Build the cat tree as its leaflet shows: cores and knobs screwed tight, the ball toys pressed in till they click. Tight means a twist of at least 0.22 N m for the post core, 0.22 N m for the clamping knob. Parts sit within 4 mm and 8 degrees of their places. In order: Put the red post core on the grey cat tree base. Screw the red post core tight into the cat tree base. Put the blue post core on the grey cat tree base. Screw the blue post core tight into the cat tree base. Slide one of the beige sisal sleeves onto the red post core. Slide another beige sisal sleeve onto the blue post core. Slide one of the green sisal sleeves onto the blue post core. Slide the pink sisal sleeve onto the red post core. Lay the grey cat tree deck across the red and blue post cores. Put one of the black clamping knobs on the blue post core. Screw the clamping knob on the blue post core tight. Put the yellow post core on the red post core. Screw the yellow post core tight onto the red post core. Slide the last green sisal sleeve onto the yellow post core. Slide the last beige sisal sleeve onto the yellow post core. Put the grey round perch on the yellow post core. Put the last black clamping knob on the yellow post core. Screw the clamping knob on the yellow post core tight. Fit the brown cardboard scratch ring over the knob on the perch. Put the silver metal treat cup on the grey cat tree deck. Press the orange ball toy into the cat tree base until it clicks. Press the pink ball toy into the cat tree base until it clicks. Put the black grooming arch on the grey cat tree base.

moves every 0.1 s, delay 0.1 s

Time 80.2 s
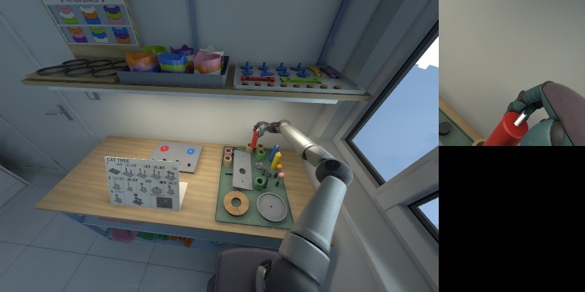C544 R562658442475595520482475595029t516525624i523569625m506568625r490543556l478542550e592602319

B499527500
B500533500
B500539500
Rt502530489m500487495 B500544500
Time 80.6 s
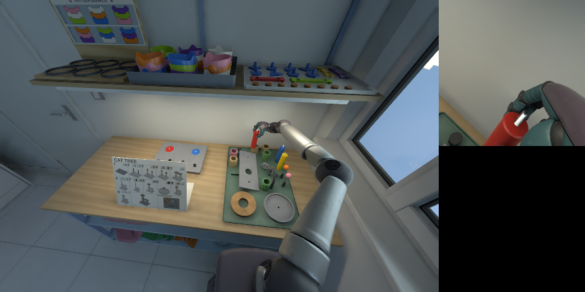C544 R562658442475595520482475595029t516525624i523569625m506568625r490543556l478542550e592602319

B500550500
B500555501
B499560500
B499563500
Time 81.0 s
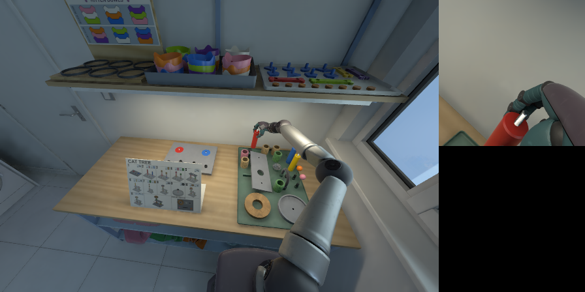C544 R562658442475595520482475595029t515525624i523569625m506568625r490543556l478542550e595602319

B499566500
B500570501
B500572500
B500574500
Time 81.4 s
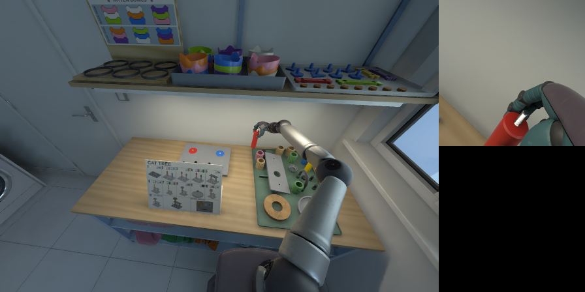C544 R562658442475595520482475595029t515525624i523569625m506568625r490543556l478542550e593602319

B499575500
B499576501
B499576500
B500575500
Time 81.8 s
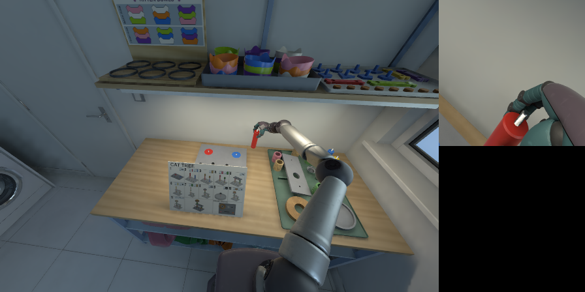C544 R562658442475595520482475595029t515525624i523569625m506568625r490543556l478542550e597602319

B500574500
B499572501
B499569500
B499566500
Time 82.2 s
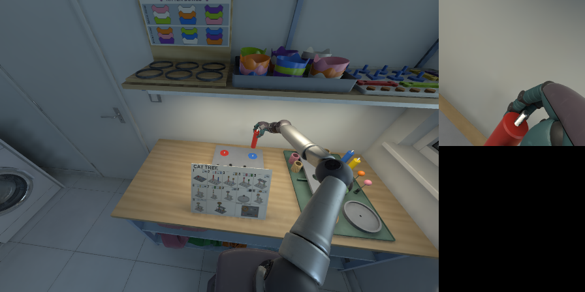C544 R562658442475595520482475595029t515525624i523569625m506568625r490543556l478542550e593602319

B500562500
B500558501
B500553500
B500549500
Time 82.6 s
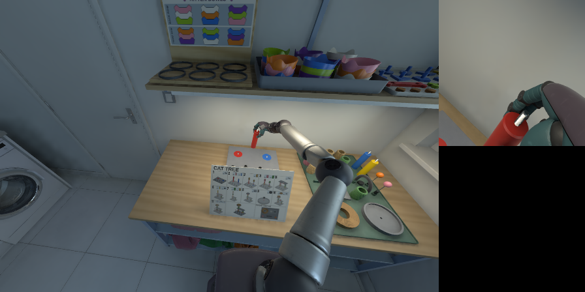C544 R563658442475595520482475595029t515525624i523569625m506568625r490543556l478542550e596602319

B500543500
B499537500
B499531500
B500525500
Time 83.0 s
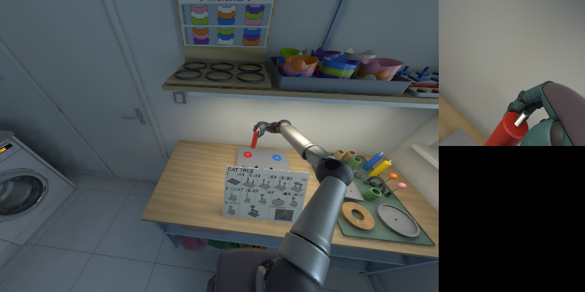C544 R563658442475595520482475595029t515525624i523569625m506568625r490543556l478542550e593602319

B500518500
B500511500
hold
hold
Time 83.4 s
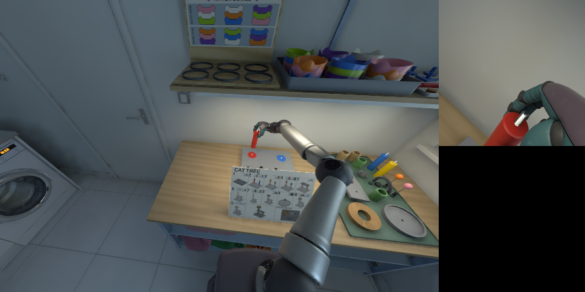C544 R563658442475595520482475595029t515525624i523569625m506568625r490543556l478542550e593602319

hold
R502507499
R502516500
R504528500
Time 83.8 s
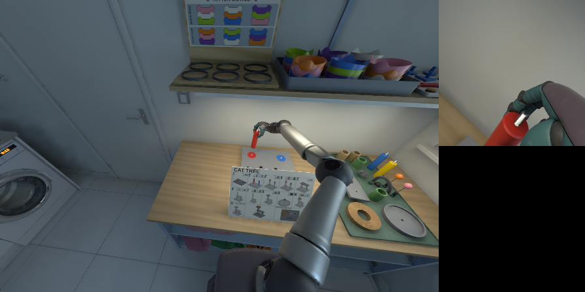C544 R563659442475595520482475595029t515525624i523569625m506568625r490543556l478542550e593603319

R506535501500501501500
R506534500
R506529500
R503518499
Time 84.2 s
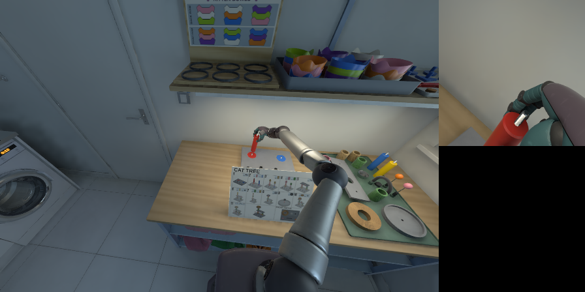C544 R565670443474595520483475595029t515525624i523569625m506568625r490543556l478542550e593609320

hold
R500502499
hold
hold
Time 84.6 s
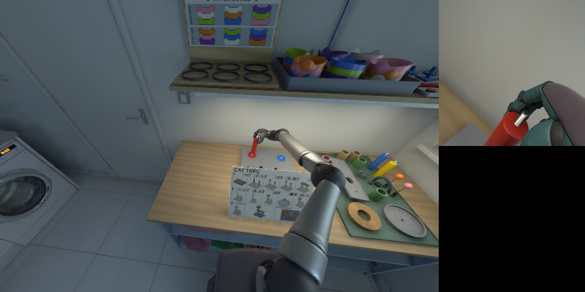C544 R565673443474595520483475595029t515525624i523569625m506568625r490543556l478542550e593611320

hold
R495501498497500499500
R492502496495500498500
R491502496
hold
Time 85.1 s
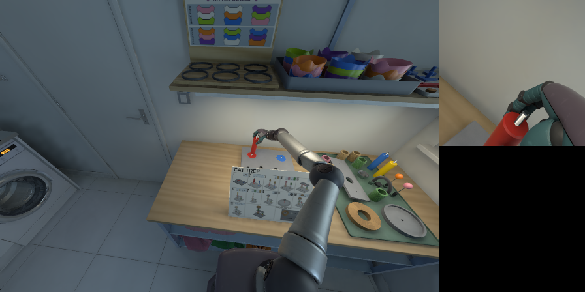C544 R563673442476596517482479596029t515525624i523569625m506568625r490543556l478542550e592610322

hold
hold
R500499499
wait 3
R500499499500500501500
hold
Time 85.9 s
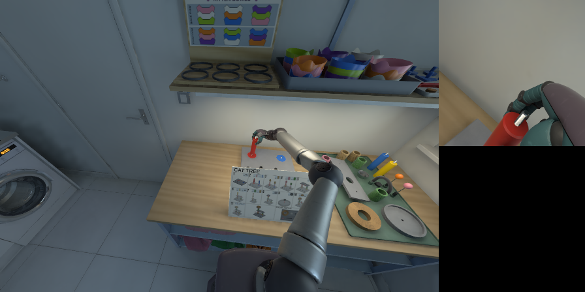C544 R563674442476596516482480596029t515525624i523569625m506568625r490543556l478542550e591609322

hold
R500501499
R500502499
R500504499
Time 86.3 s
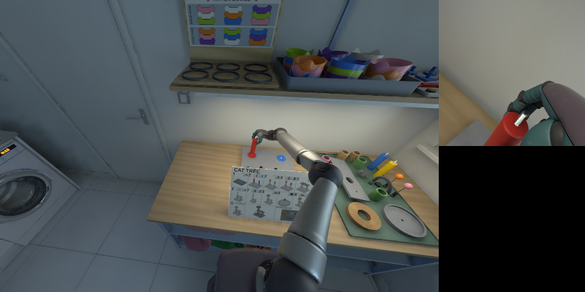C544 R563674442475596516482480596029t515525624i523569625m506568625r490543556l478542550e591610322

R500504499
R500503499
hold
hold
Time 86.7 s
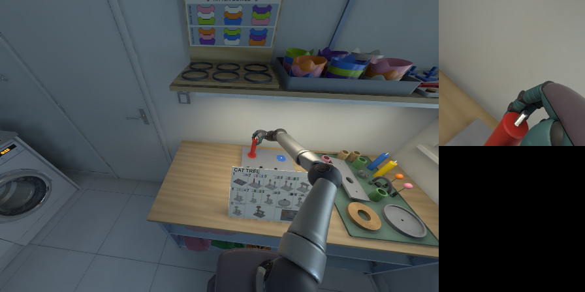C544 R563675442475596516482480596029t515525624i523569625m506568625r490543556l478542550e591611322

hold
R499502498
R499505499501502500500
R499505499502510500500
R498503499504519500500
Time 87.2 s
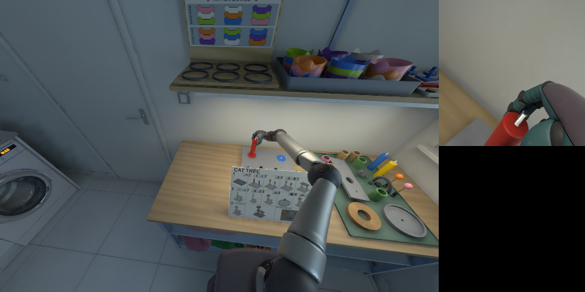C544 R563677442475596516483479596029t515525624i523569625m506568625r490543556l478542550e591611322

R498500498503525500500
R497500498503526500500
R497501498501526500500t504532488i499486496
R498501498501526500500
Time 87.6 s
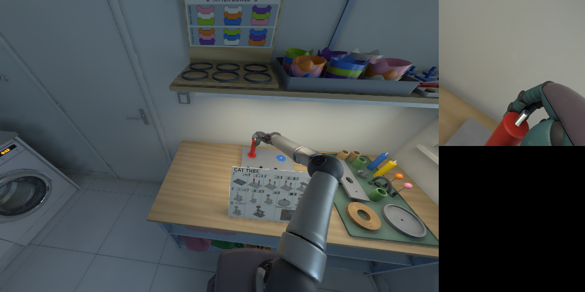C544 R562677442481595524507477597029t514525624i523569625m506569625r490543556l478542550e580593325

R499500499501527500500
R499500499501527500500i498485496m499485495
R499499500501528499500t506530489i497484496
R499499500501526499500t503517495i499491498m500491497
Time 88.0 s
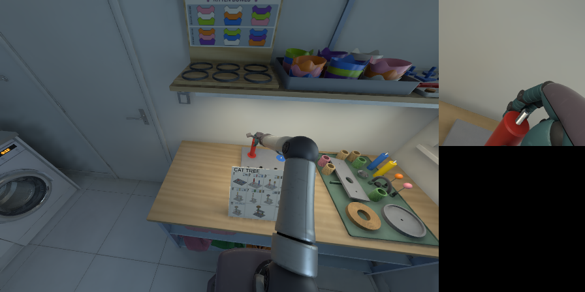C544 R563678442487595528534477591029t513526623i524570625m506570625r490543556l478542550e551583331

R499499500501522499500t500502500i500499500m501499500
R499498501501516499500t499498500i501502500m501502500
R499498500501510499500t500497500i500504500m500504500
R500496501498506498500t501493500i500507500m500507500r500499502l500499501
